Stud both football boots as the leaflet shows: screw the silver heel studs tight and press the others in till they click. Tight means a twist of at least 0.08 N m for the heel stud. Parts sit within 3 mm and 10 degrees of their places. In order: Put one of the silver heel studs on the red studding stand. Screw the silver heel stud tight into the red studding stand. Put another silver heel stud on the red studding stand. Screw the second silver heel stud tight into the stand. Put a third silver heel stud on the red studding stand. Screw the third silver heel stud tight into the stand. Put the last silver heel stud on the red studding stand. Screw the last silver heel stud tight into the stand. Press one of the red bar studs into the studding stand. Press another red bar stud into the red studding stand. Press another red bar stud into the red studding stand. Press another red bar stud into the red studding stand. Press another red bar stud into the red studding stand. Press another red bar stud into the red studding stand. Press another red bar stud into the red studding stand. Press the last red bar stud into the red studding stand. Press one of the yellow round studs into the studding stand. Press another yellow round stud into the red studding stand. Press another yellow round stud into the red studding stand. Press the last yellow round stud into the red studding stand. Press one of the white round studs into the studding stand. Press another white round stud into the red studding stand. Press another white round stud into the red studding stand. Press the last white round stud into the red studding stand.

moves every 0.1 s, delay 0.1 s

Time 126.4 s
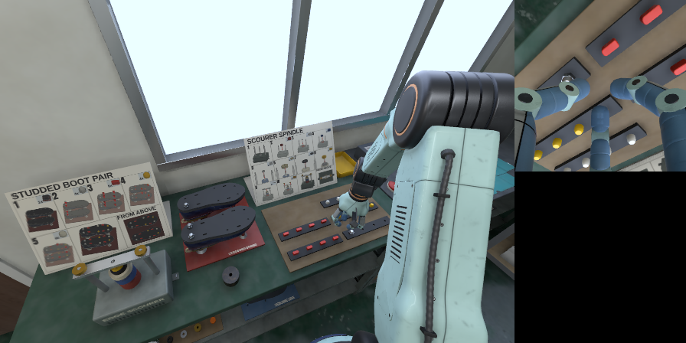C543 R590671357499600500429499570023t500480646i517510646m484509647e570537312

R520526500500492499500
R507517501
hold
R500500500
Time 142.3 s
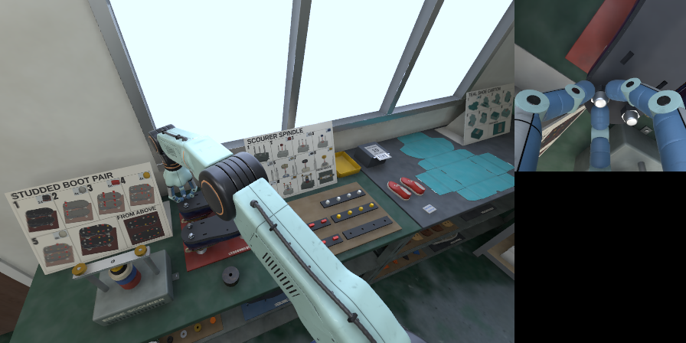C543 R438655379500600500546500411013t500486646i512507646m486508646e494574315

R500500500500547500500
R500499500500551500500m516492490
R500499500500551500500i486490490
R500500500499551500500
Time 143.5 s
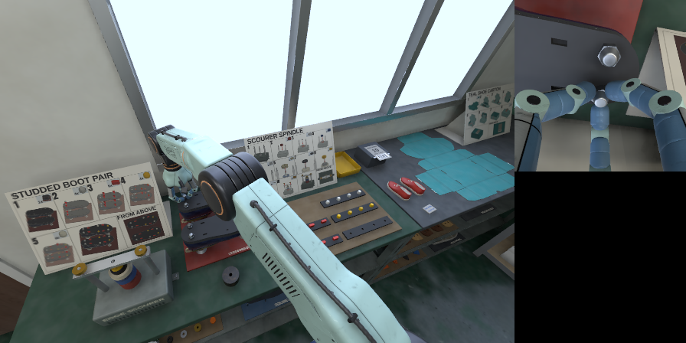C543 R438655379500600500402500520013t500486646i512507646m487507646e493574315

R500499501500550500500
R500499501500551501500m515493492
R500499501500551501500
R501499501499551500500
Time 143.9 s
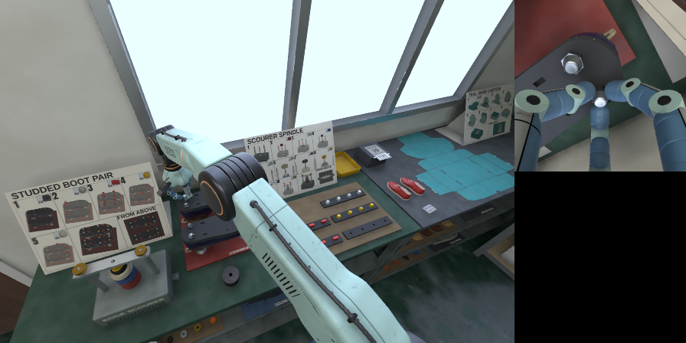C543 R438655379500600500443500582012t500486646i512506646m487507646e493574315

R500499501499552500500
R500499501500551500500
R501499501500551500500
R501499501500551500500
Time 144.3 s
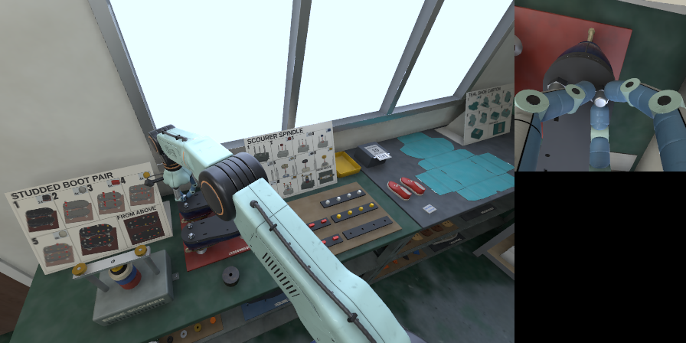C543 R437655379500600500517500598012t500486646i512506646m487507646e493574315

R501499501500552500500
R501499500500551499500
R501499500500550499500
R501499500500551500500
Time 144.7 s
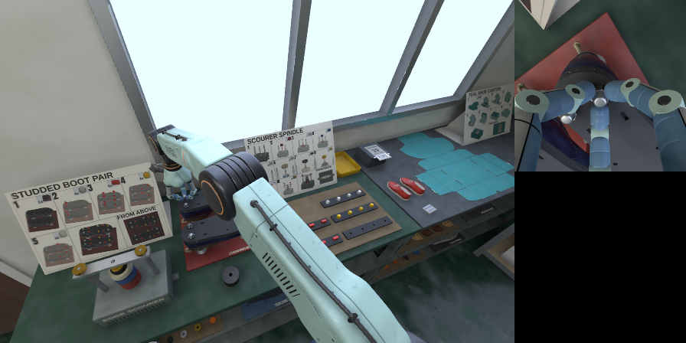C543 R438655379500600500582500557012t500486646i512506646m487507646e493574315

R501499500500551500500
R501499500500550500500
R501499500500552500500i486492492
R501499500500551500500
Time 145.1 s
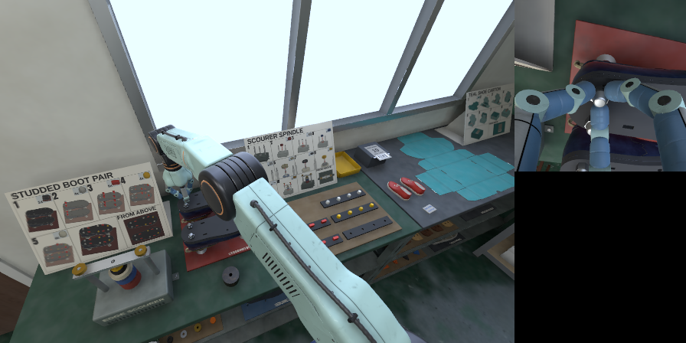C543 R438655379500600500599500484012t500486646i512506646m487507646e494573315

R500499500500539500500
R500499500500519500500
hold
hold
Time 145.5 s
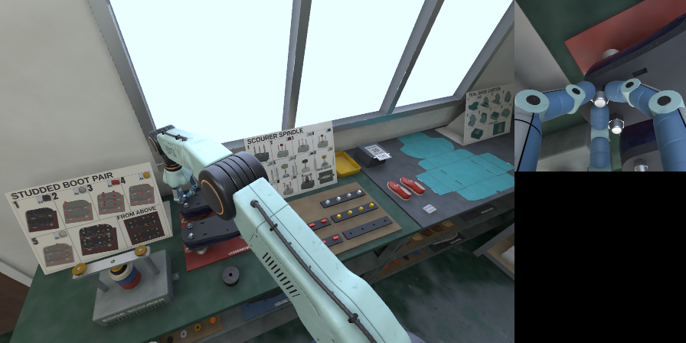C543 R438655379500600500581500441012t500486646i512507646m487507646e494574315

hold
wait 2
R501498500
hold
hold
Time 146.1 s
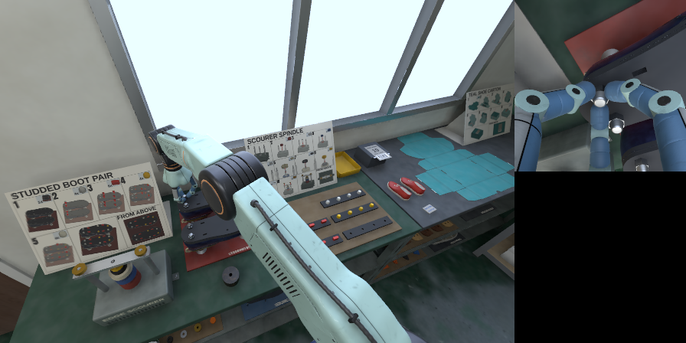C543 R438655379500600500581500442012t500486646i512506646m487507646e494573315

Rt500509495i490493494m512494494
Rt500503498i497498498m504498498
Rt500499500i501501500m499501500
Rt500497500i503502500m497502500
Rt500495500i504503500m496502500
Rt500494500i505504500m495503500
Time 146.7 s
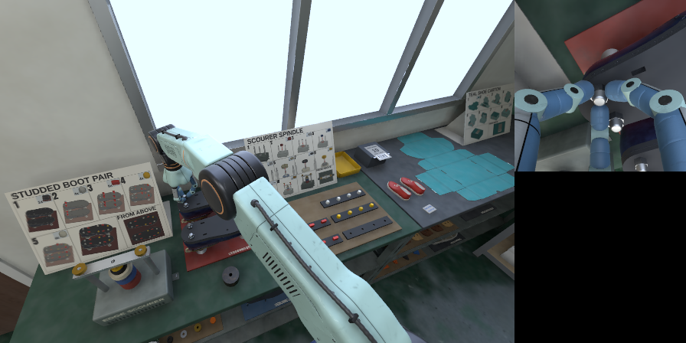C543 R438655379500600500581501442017t500484646i513507646m485508646e494573315

Ri504503501m497502501
Ri503502501
R500500500500497500500
R500499500500477500500
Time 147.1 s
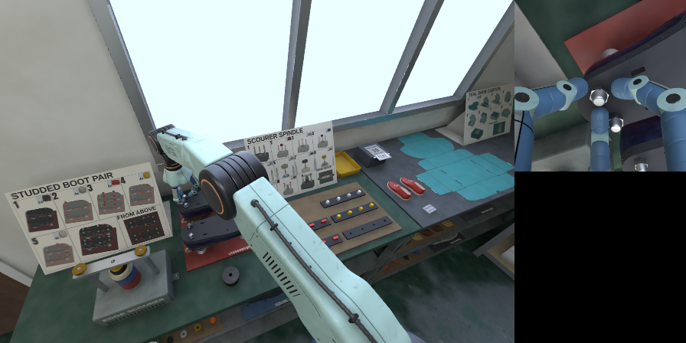C543 R438655379500600500582500442027t500478646i518510646m481510647e494573315

R500497500500456500500
R500498500500447500500
R500499500500446500500
R500500500500445500500
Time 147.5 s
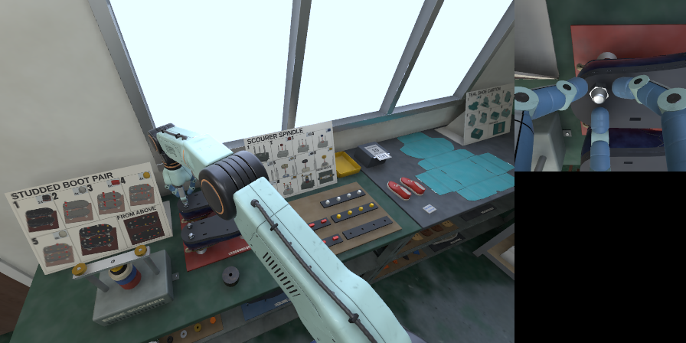C543 R438654379500600500600500503027t500478646i518511646m481511647e494573315

R500500500500446500500
R500500500500446500500
R500500500500446500500
R500500500500446501500
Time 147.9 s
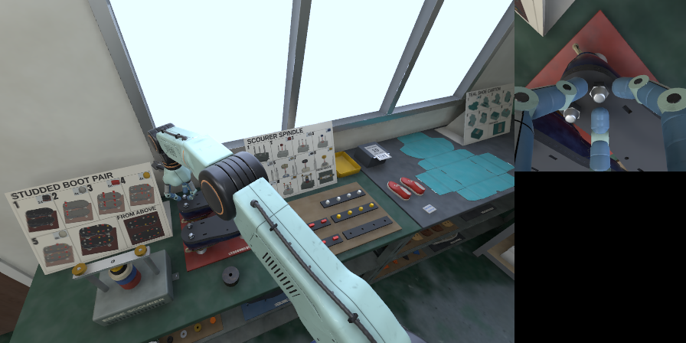C543 R438654379500600500565500576027t500478646i518511646m481511647e493574315

R500500500500444501500
R500500500501446500500
R500500500501446500500
R500500500500445500500
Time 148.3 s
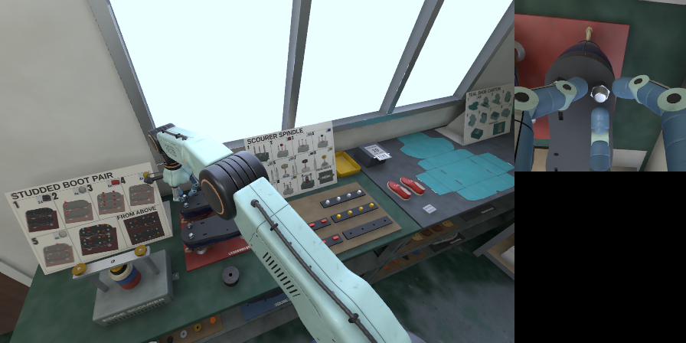C543 R438654379500600500488500599027t500478646i518511646m481511647e494573315

R500500500500444500500
R500500500500445500500
R500499500500446500500
R500500500500444500500
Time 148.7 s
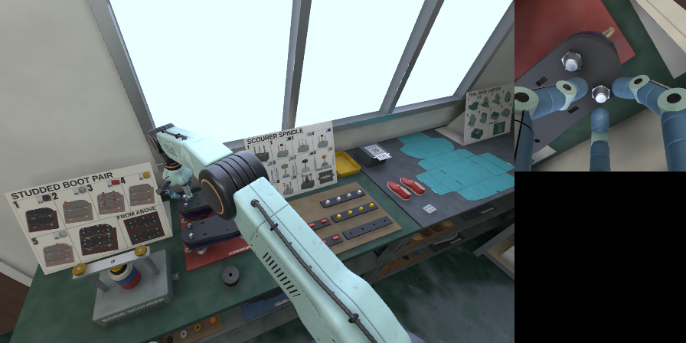C543 R438654379500600500418500558027t500478646i518511646m481511647e494573315

R500500500500444500500
R500500500500445500500
R500500500501446500500
R500500500501446500500
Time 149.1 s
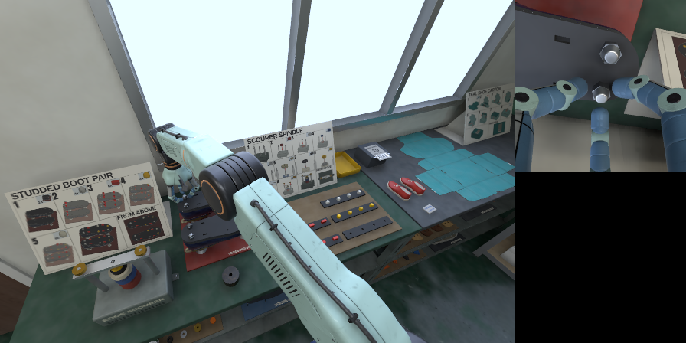C543 R438654379500600500403500477027t500478646i518511646m481511647e494573315

R500500500500446500500
R500500500500445500500
R500500500500445500500
R500500500500446500500
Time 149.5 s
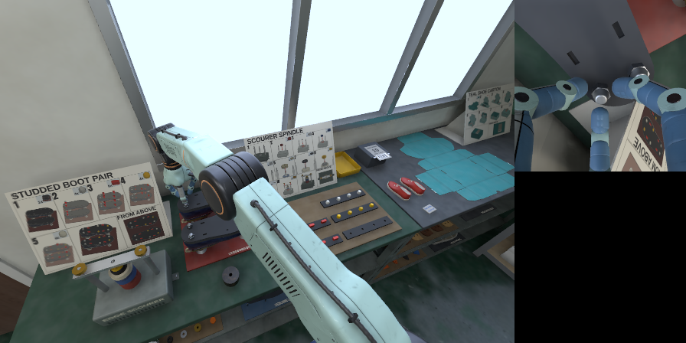C543 R438654379500600500451500413027t500478646i518511646m481511647e494574315

R499501500500445501500
R499502500501445501500
R500503500501449500500
R501502500500469500500
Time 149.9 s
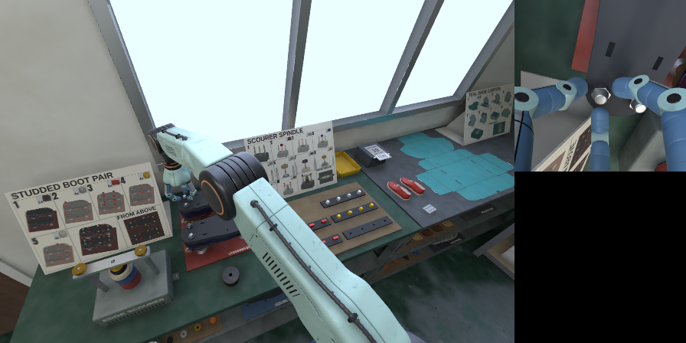C543 R438655379500600500531500405027t500478646i518511646m481511647e493574315

R500501500500489500500
hold
hold
hold
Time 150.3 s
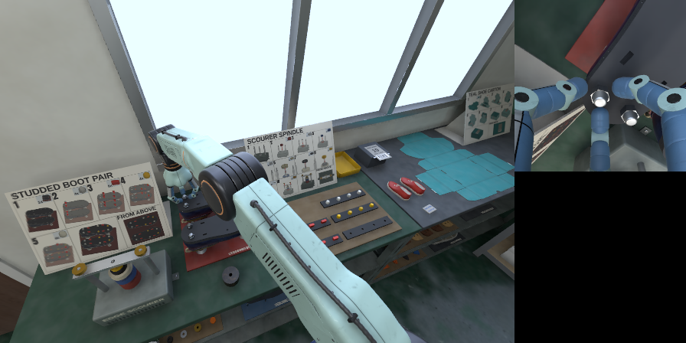C543 R438655379500600500548500412027t500478646i518511646m481511647e493574315

hold
hold
R500501500
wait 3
Rt500504500i496498500m505497499
hold
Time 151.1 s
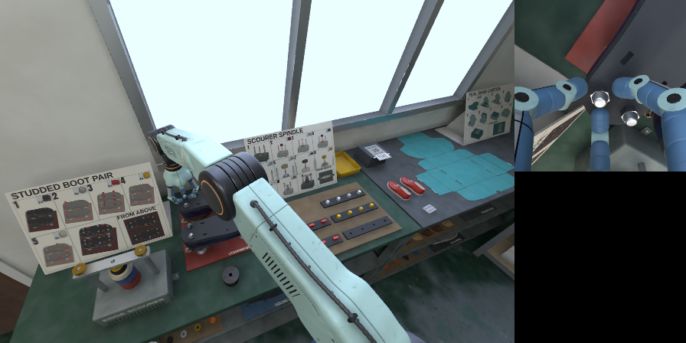C543 R438655379500600500548500412026t500479646i518510647m482510647e493574315

Rt500504501i496497500m505497500
Rt500504500i496497500m504498500
Rt500505500i496497500m500501500
Rt500505500i498499500
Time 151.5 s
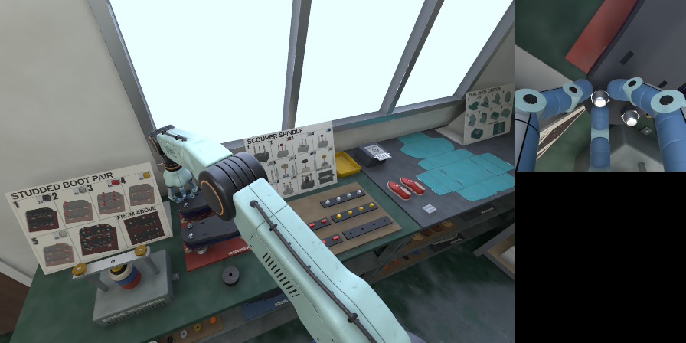C543 R438655379500600500548500412016t500484647i514508647m486508647e493574315

Rt500502499i496498498m505498498
Rt500505497i492495495m511494495
Rt500508495i488493493m515491493
Rm513492493
R500500500500512500500m512493494
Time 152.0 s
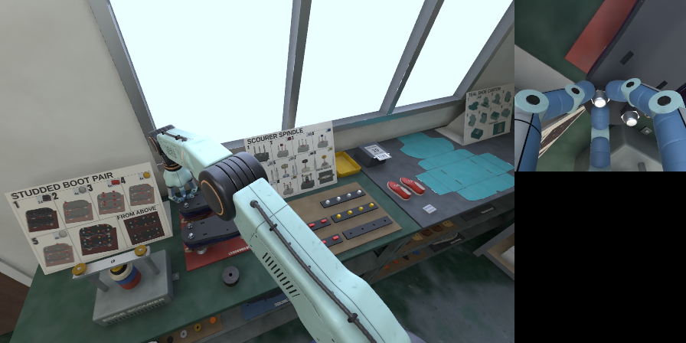C543 R438655379500600500548500412013t500486646i513507646m487507646e493574315

R500500500500532500500
R500500501500547500500t500508496i487495493
R500499501500551500500t500509496i486495493m511491493
R501499500499551500500t500510495i484494491m513490492
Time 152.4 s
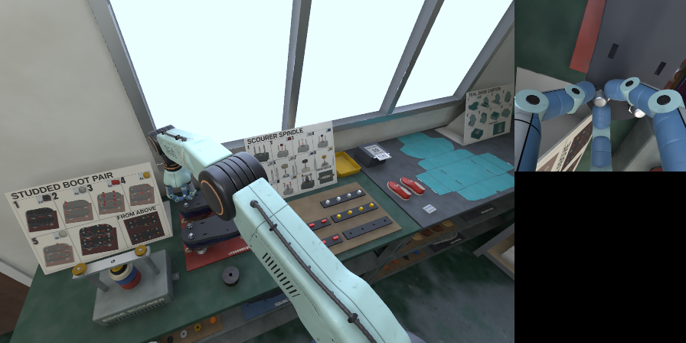C543 R437655379500600500499500400012t500486646i513506646m489508646e493574315

R500500500499552500500t500511494i482493490m514488490
R500500501500551500500
R500500500500551500500t500510495m514488491
R500500500500551500500i482494490
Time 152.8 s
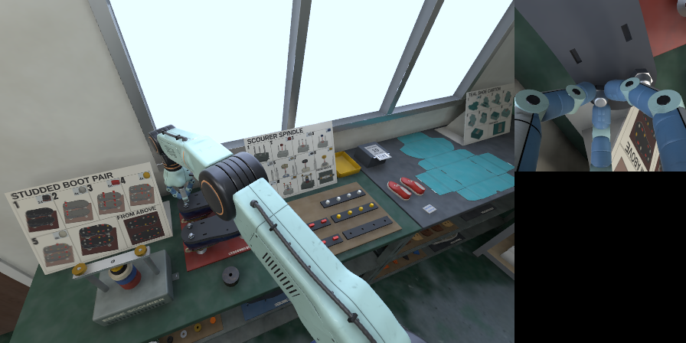C543 R438655379500600500429500430011t500487645i513506646m489508646e494574315

R500500501499551499500
R500500501499550500500
R500500500500551500500
R501500500500552500500
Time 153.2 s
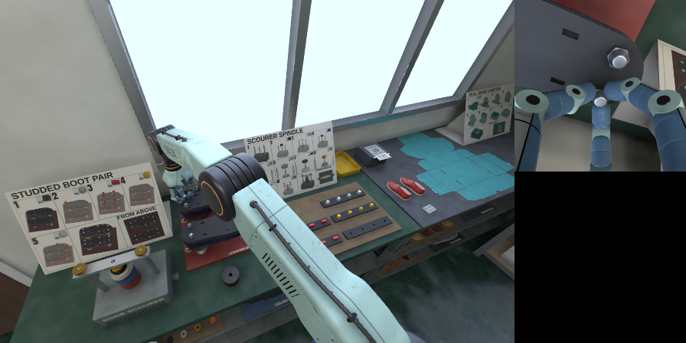C543 R437655379500600500400500499011t500487646i512506646m489508646e493574315

R500500501500552500500
R500500501499552500500
R500500500499551500500
R501500500500551500500
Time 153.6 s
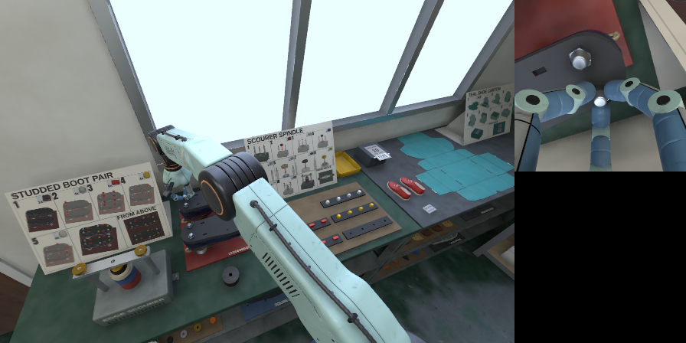C543 R437655379500600500429500570011t500486646i512506646m489507646e493574315

R501500500500550500500i482495491m513488491
R500499500500552500500
R500500501499552500500
R500500500499552500500
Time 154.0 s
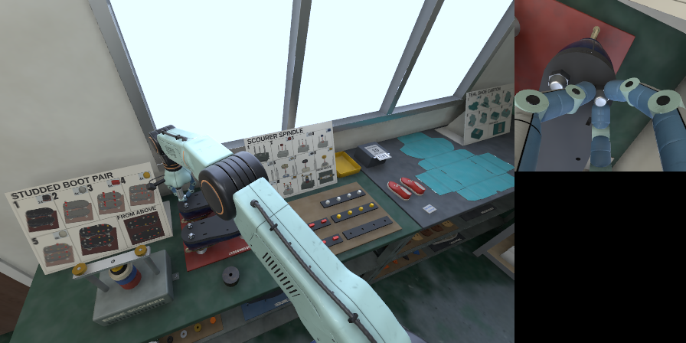C543 R437655379500600500499500600011t500486646i512506646m488507646e494574315

R501500500500551500500
R501500500500550499500
R500499500500551499500
R500500500500552500500
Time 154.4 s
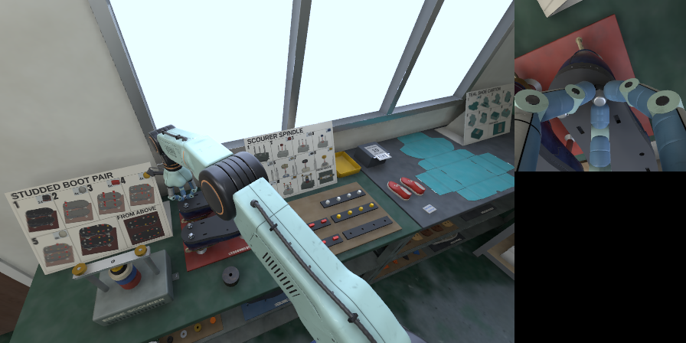C543 R438655379500600500569500572011t500486646i512506646m488506646e493574315

R500500500500551500500
R500500500500552500500
R500500500500551500500
R500500500500551500500
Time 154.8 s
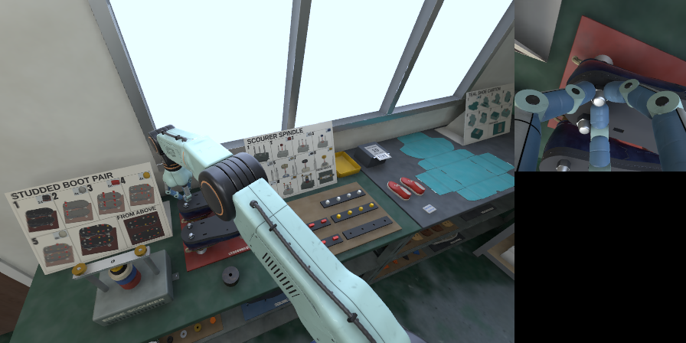C543 R438655379500600500600500502011t500486646i511506646m488506646e493574315

R500500500500551500500
R500500500500540500500
R500500500500519500500
hold
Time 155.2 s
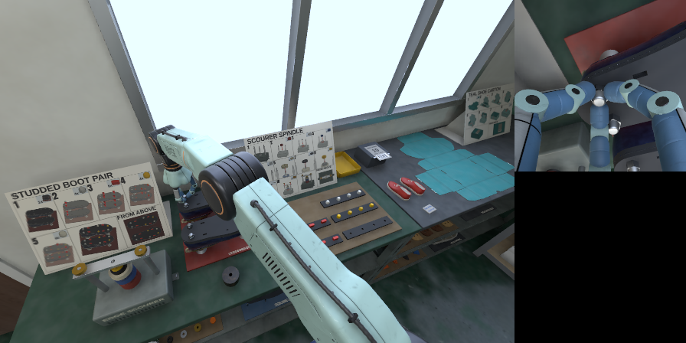C543 R438655379500600500582500443011t500486646i511506646m488506646e493574315

hold
Rt500509496i488496493m511491493
Rt500503499i496499498m504497498
Rt500499500i501501500m499500500
Rt500497500i503502500m497501500
Rt500495500i504502500m496502500
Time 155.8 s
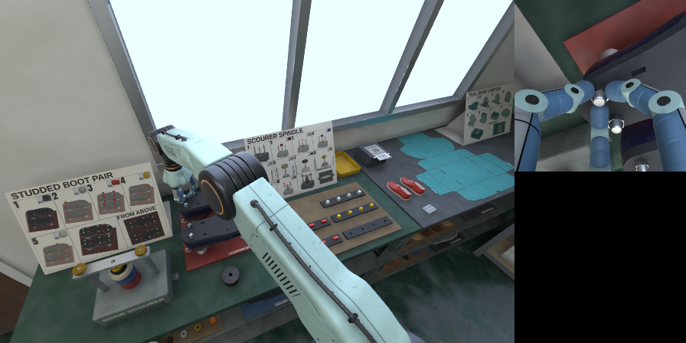C543 R438655379500600500581500441016t500484646i513507646m486507647e494574315

Rt500493500i507504500m494504500
Rt500496500i505503500m496503500
hold
R500499500500496500500
